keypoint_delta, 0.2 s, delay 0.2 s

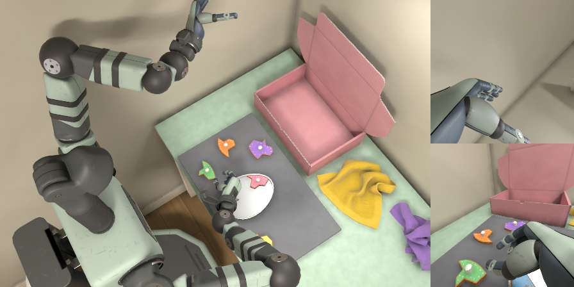R -87 1382 507, -49 61 63, 79 0 61, 13, tips 13 21 104, 13 57 106, 5 36 62, -8 34 55. L -39 827 747, 92 -15 35, 36 6 -93, 81, tips 13 10 103, 18 -89 104, 3 -89 105, -11 -90 102. Camera 1473, -7 91 41, 100 8 0

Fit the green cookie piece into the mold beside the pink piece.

R494508507488499489492499498t500499500i500500500m500500500r500500500 L500500500500500500500500500
